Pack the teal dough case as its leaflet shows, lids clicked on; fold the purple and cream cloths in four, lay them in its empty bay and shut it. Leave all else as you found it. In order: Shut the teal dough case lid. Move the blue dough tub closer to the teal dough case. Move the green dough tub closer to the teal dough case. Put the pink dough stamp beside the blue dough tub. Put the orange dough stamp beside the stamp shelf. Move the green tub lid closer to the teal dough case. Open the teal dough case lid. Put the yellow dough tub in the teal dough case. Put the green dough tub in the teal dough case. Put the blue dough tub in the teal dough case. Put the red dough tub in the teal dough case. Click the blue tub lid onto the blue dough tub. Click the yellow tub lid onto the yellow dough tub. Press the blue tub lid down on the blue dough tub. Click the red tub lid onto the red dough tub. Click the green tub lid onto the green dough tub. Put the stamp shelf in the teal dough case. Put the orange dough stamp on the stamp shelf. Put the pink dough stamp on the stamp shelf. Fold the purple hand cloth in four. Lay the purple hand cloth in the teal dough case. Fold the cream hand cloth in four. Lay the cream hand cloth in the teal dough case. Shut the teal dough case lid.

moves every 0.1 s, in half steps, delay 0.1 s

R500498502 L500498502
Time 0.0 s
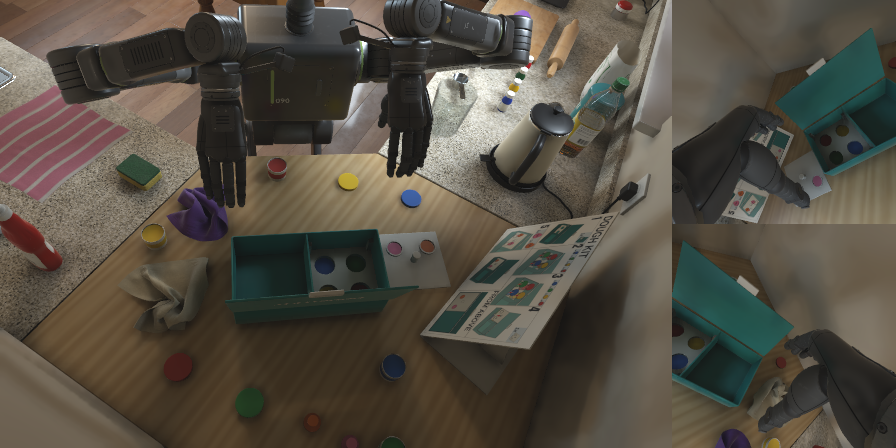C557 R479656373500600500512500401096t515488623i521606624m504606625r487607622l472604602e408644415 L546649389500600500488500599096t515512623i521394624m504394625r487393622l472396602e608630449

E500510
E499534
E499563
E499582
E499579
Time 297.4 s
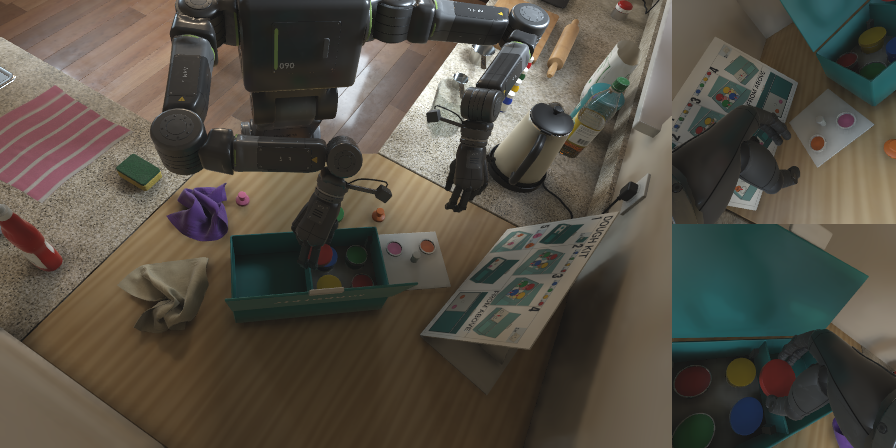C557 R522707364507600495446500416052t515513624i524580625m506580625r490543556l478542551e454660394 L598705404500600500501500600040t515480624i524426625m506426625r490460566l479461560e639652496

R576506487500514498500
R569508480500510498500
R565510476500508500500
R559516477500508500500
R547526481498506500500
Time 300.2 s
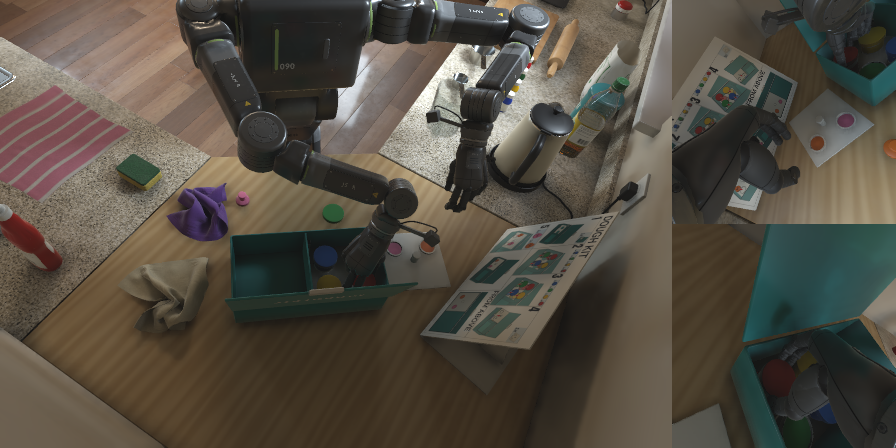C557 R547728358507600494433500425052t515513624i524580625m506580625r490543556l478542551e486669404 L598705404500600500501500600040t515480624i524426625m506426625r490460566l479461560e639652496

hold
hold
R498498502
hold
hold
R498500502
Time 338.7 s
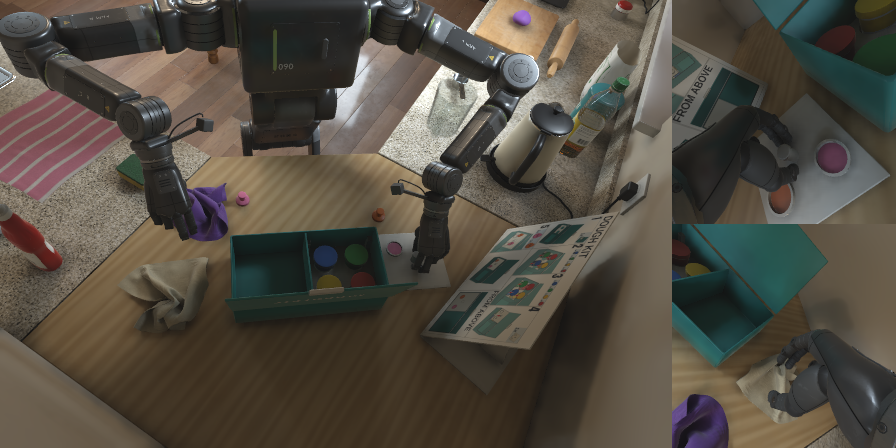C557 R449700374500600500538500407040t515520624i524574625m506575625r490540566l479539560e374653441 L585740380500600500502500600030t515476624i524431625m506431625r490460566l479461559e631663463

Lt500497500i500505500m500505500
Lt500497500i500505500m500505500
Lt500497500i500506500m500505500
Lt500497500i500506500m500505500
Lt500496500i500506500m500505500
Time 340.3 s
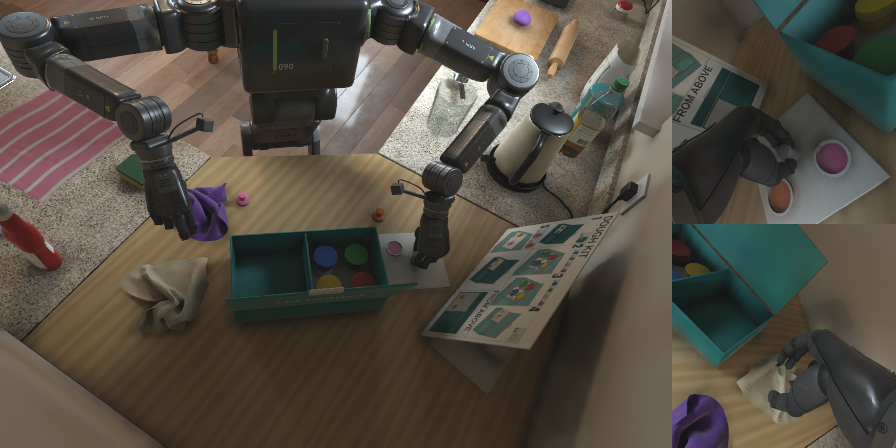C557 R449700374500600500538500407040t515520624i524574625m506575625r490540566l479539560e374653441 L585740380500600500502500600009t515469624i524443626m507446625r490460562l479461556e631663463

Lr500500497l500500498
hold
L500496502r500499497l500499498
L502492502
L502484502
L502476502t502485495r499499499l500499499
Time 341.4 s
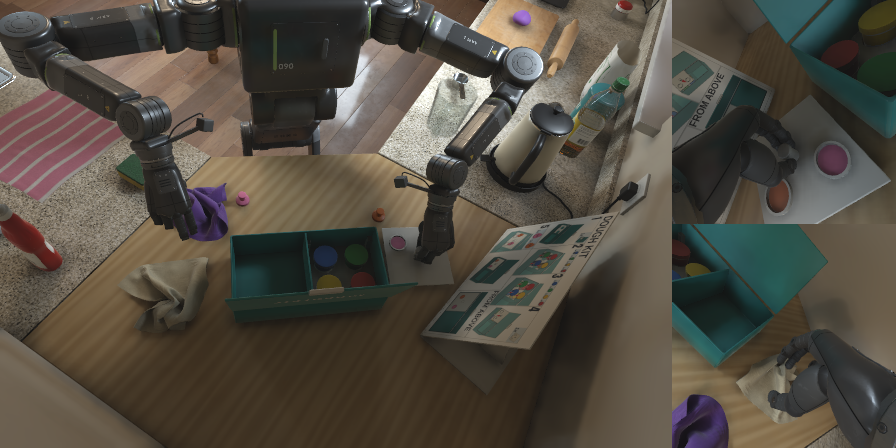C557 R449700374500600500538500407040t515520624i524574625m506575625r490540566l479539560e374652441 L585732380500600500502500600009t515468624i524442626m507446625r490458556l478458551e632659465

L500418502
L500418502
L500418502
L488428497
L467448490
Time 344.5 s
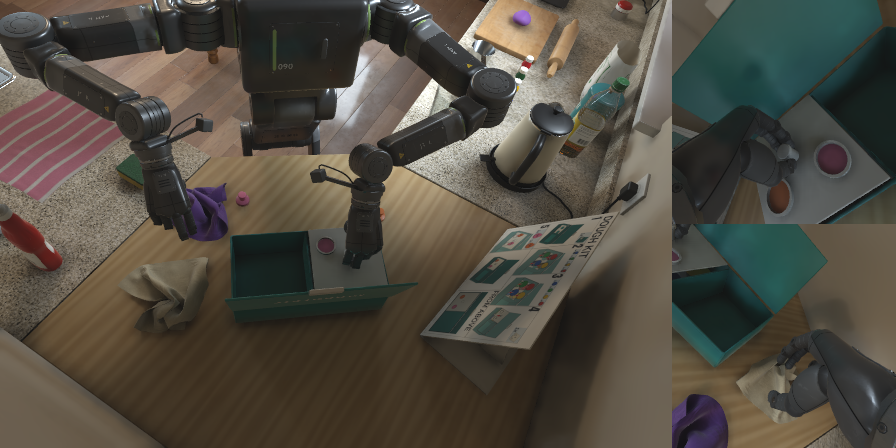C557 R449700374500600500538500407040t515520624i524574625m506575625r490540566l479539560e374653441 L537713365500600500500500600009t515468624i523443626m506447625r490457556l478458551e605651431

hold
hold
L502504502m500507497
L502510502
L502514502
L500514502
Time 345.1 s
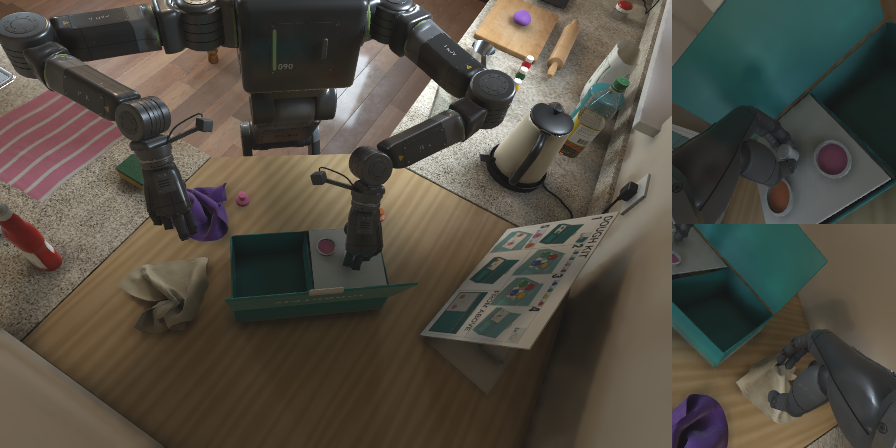C557 R449700374500600500538500407040t515520624i524574625m506575625r490540566l479539560e374653441 L537715365500600500500500600009t515468624i523443626m506447625r490457556l478458551e605653431

L502512502e497500496
L502512502
L502510502
R502498502 L502512504
L502508504
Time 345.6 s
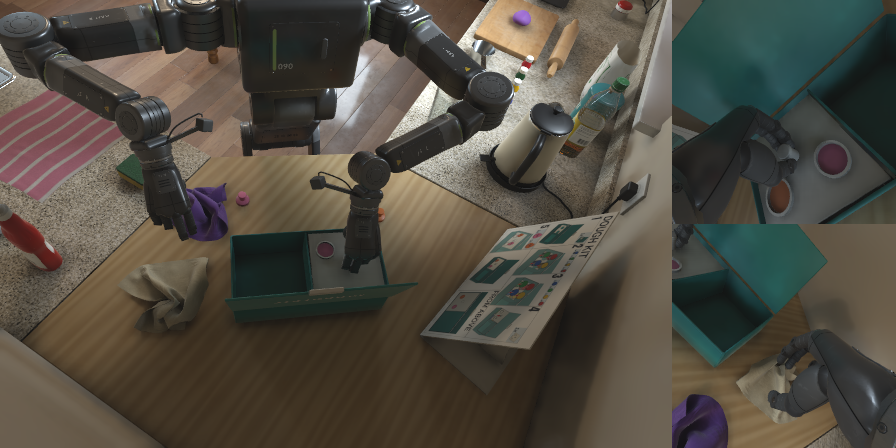C557 R449700374500600500538500407040t515520624i524574625m506575625r490540566l479539560e374652441 L537719365500600500500500600009t515468624i523443626m506447625r490457556l478458551e604654431

hold
hold
hold
L502502502
L502508502
L502512502
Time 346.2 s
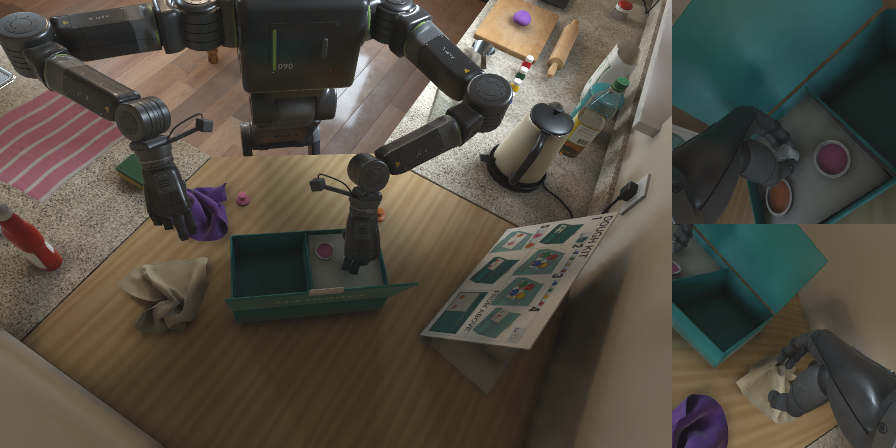C557 R449700374500600500538500407040t515520624i524574625m506575625r490540566l479539560e374652441 L537720365500600499500501600009t515468624i523443626m506447625r490457556l478458551e604655431

L502512502
L502512502
L502512502
L502512502
L502510502
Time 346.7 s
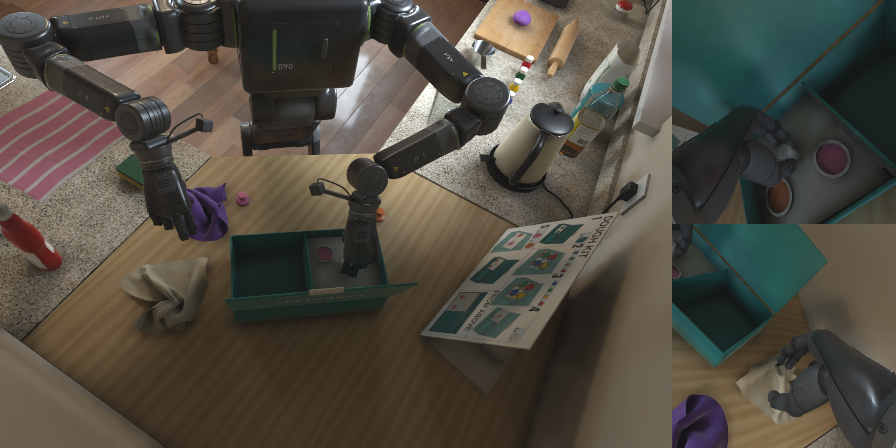C557 R449700374500600500538500407040t515520624i524574625m506575625r490540566l479539560e374652441 L537724365500600500500500600009t515468624i523443626m506447625r490457556l478458551e604657431

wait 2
L502500504t502484495i498511496m499505498
L502498504t501495499i499504499m500502499
Lt500501500i500499500m500499500
Lt500501500i500499500m500498500
Lt500501500i500498500m500498500
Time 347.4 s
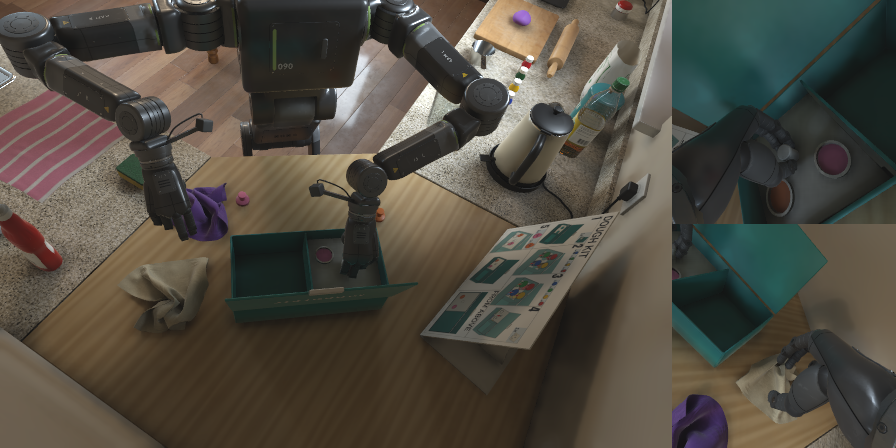C557 R449700374500600500538500407040t515520624i524574625m506575625r490540566l479539560e374652441 L537725365500600499500501600012t515470625i524442626m506446625r490457556l478458551e604658431

Lt500502500i500498500m500497500
Lt500505500i500494500m500492500r500501501l500501501
Lt500510500i500489500m500485500r500501502l501502504
Lt500508500i500489500m500486500r500502506l500501503
Lt500503500r500501504l501502505
Ll500500503
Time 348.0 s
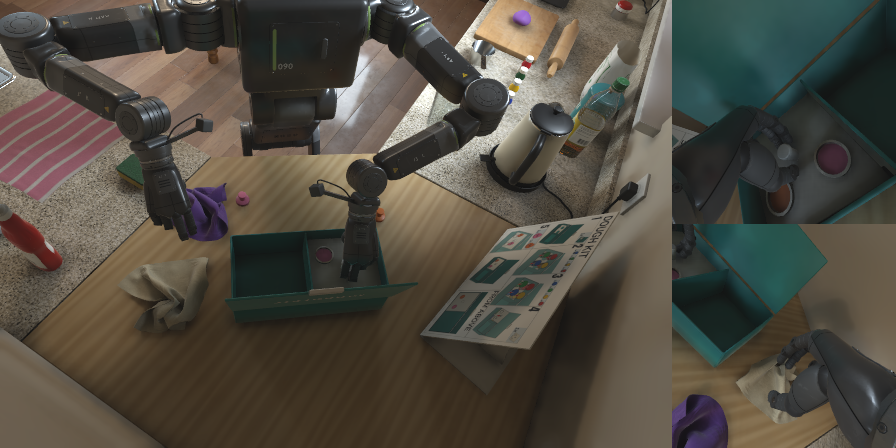C557 R449700374500600500538500407040t515520624i524574625m506575625r490540566l479539560e374652441 L537725365500600500500500600033t515479625i524430626m506431625r490459559l478459554e604658431

Lr500502503l500500503
Lr500502503l500500502
L502494502r500501503
L502490502
L502482502r500499501l501500501
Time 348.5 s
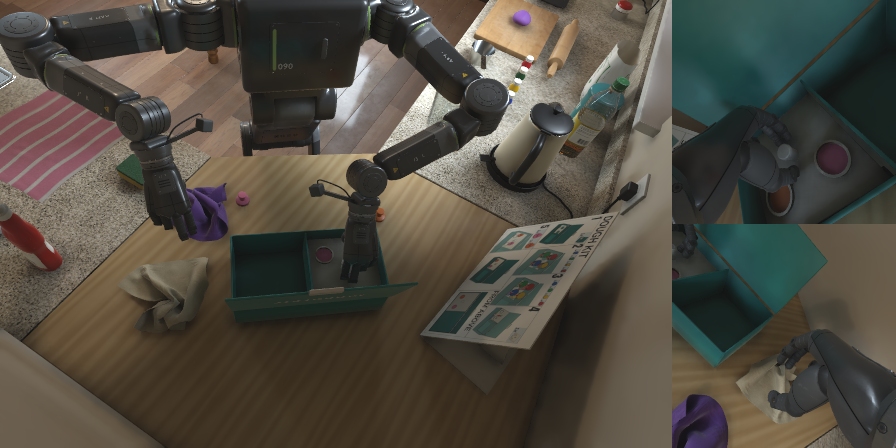C557 R449700374500600500538500407040t515520624i524574625m506575625r490540566l479539560e374652441 L537725365500600500500500600036t515479625i524428626m506428625r490461564l478460558e604658431

L502474504r500499501
L502464504r500499501
L501452506r500500501l500501501
Re502500500 L508444513500502500500r500500501e511464507
L515442526500506500500
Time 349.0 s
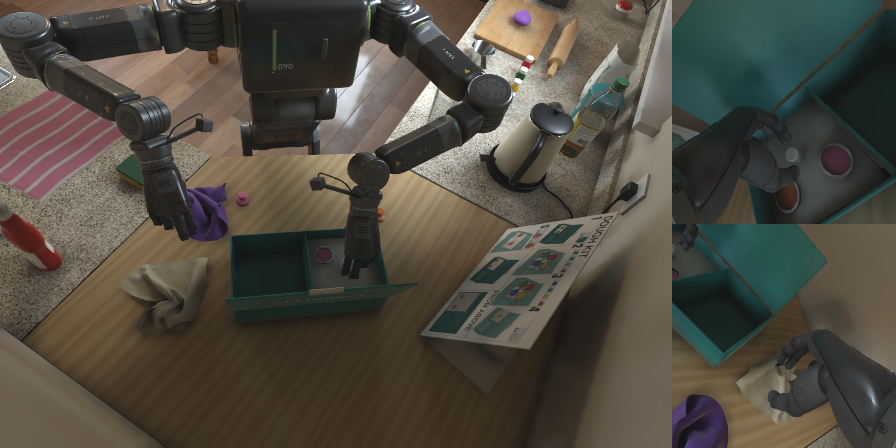C557 R449700374500600500538500407040t515520624i524574625m506575625r490540566l479539560e374652441 L537719366500600499500501600036t515479625i524428626m506428625r490460566l479460559e605655431

L526454548500514500500
L538476571500520500500
L548494586502526500500
L549502591502528500500
L549502591502530500500e571496583
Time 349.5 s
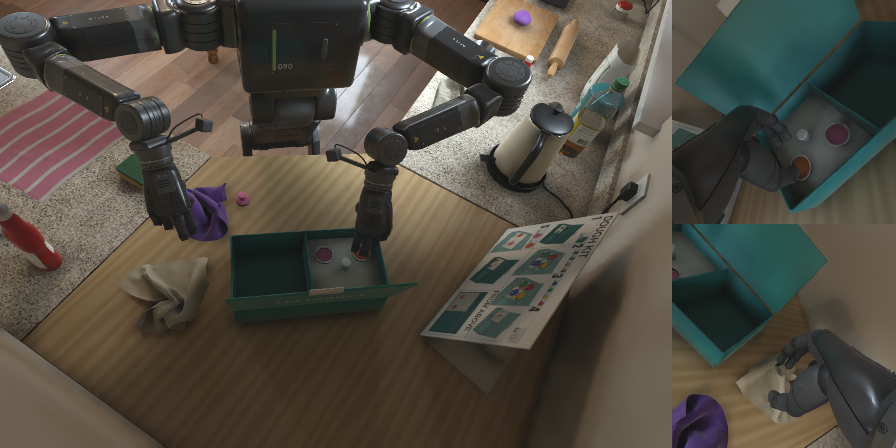C557 R449700374500600500538500407040t515520624i524574625m506575625r490540566l479539560e374652441 L544710377500600499512501599036t515479625i524428626m506428625r490460566l479461560e616649441

L549504593500530500500e564496588
L549504591500530500500
L547506590502530500500
L546514584502528500500
L539528573502524500500
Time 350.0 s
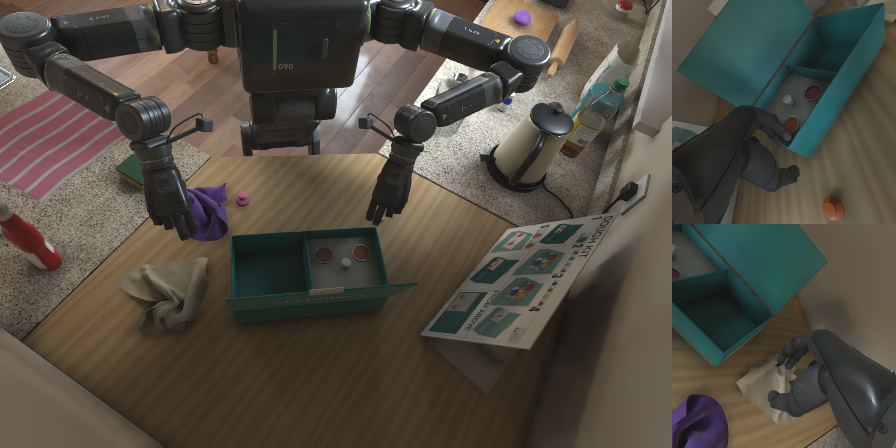C557 R449700374500600500538500407040t515520624i524574625m506575625r490540566l479539560e374653441 L555712398500600500535500594036t515479625i524428626m506428625r490460566l479461560e631650462

L531542558500516500500
L521550539
L515556526
L510558517
L508554515
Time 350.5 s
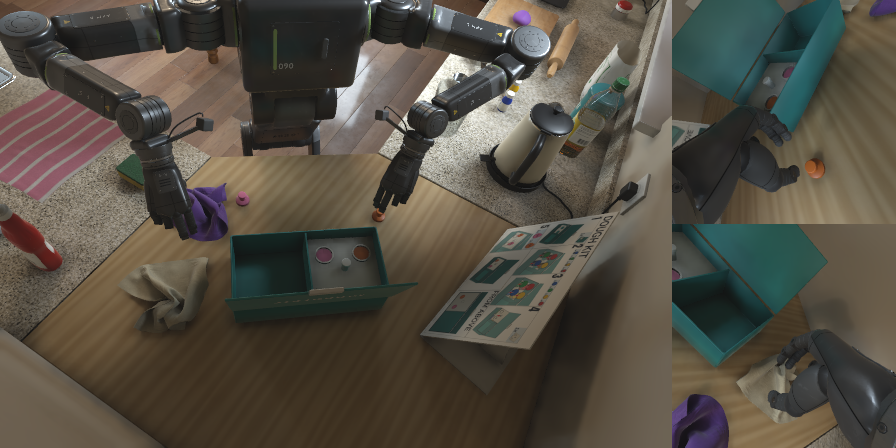C557 R449699374500600500538500407040t515520624i524574625m506575625r490540566l479539560e374653441 L562721411500600500546500589036t515479625i524428626m506428625r490460566l479461560e636655477

L507544511
L505528509e500504500
Le498500498
L500502500
hold
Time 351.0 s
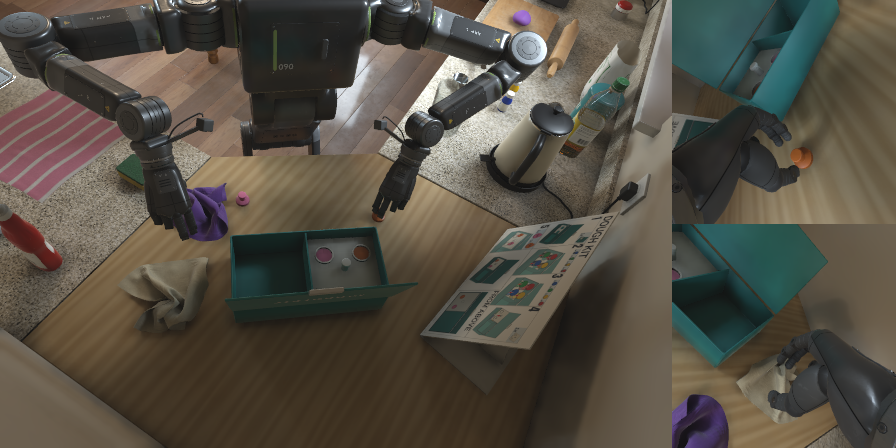C557 R449700374500600500538500407040t515520624i524574625m506575625r490540566l479539560e374653441 L563731414500600500546500589036t515479625i524428626m506428625r490460566l479461560e637658478

hold
hold
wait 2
L502498498
hold
hold
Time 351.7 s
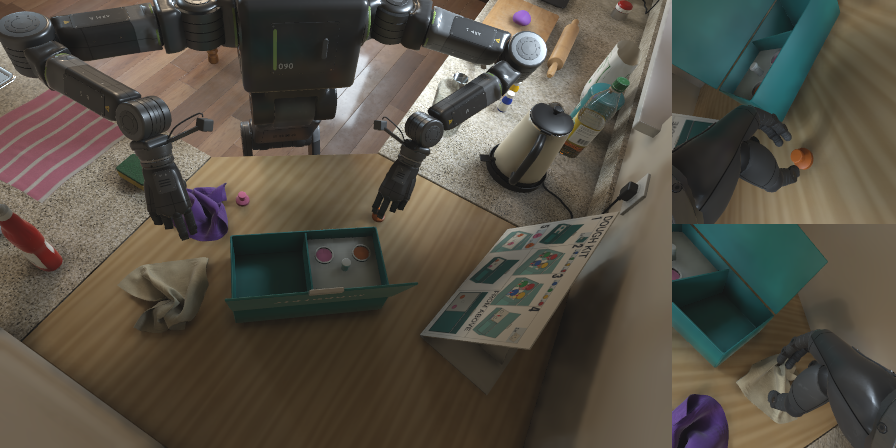C557 R449700374500600500538500407040t515520624i524574625m506575625r490540566l479539560e374653441 L563730413500600500546500589036t515479625i524428626m506428625r490460566l479461560e637658477

hold
L500504500
L500512500t500499500i500501500m500501500
L498520498500502500500
L500524498
L500524498
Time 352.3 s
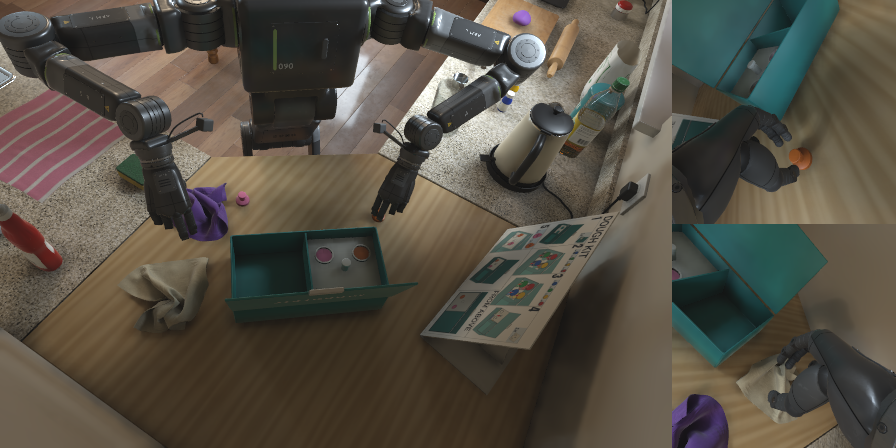C557 R449700374500600500538500407040t515520624i524574625m506575625r490540566l479539560e374653441 L563733413500600500547500589035t515478625i524428626m506429625r490460566l479461560e636659477

L500522500
L500520500
L500518500
L500516500
L500510500
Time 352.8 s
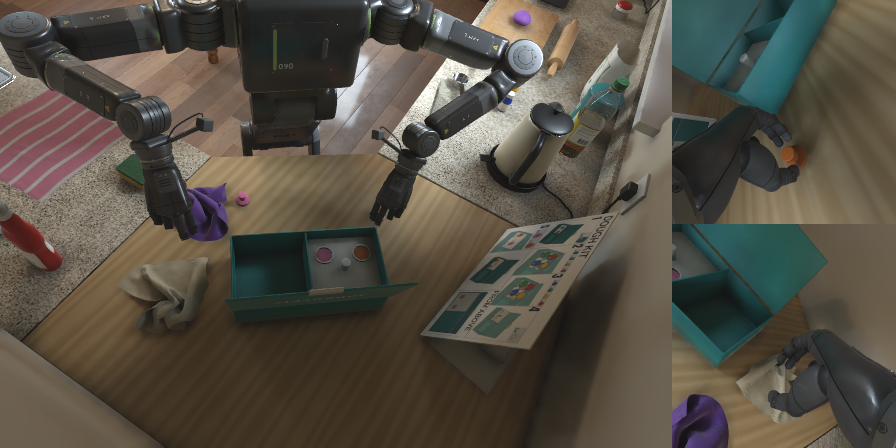C557 R449700374500600500538500407040t515520624i524574625m506575625r490540566l479539560e374653441 L563738412500600500547500588034t515478625i524428626m506429625r490460566l479461560e636662475

hold
hold
hold
L502500502t500495500i500507500m500504500
hold
Lt500495500i500507499m500505500
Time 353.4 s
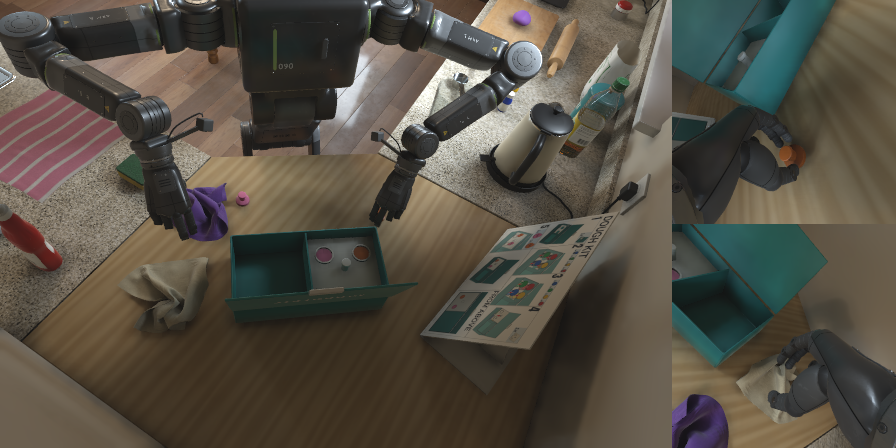C557 R449700374500600500538500407040t515520624i524574625m506575625r490540566l479539560e374653441 L563739412500600500547500588029t515475625i524432626m506431625r490460566l479461560e636663475

Lt500495500i500507499m500505500
L500498500t500495500i500506500m500505500
Lt500495500m500505500
Lt500495500i500505500m500505500
Lt500500499i500506500m500505500
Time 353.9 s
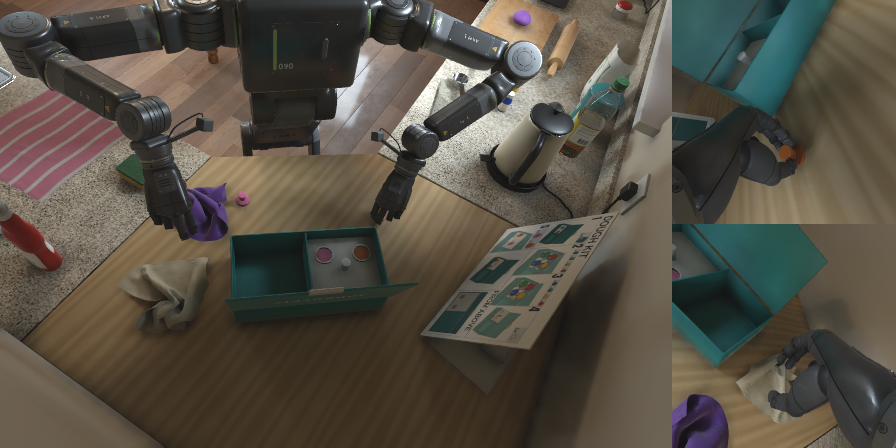C557 R449700374500600500538500407040t515520624i524574625m506575625r490540566l479539560e374653441 L563739412500600500547500588014t515469625i524441626m506439625r490460566l479461560e636663475

Lt500501500i500505500m500505500
Li499501499m500505500
Lm500505500
Lm500505500
Lt500495499i500501500m500500499
